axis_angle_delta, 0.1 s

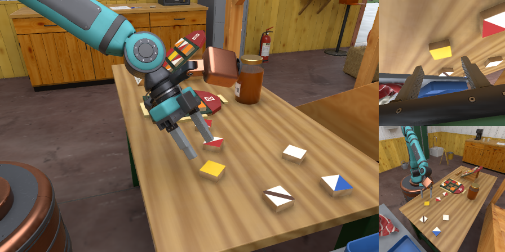R 802 -83 68, 54 -28 -79, 46 89 0, 67. Camera 815 -597 404, -6 87 -49, 100 7 0

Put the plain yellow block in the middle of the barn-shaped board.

position: 0.1 -0.1 -0.2; rotation: -0.93 -0.16 -0.32 0.3
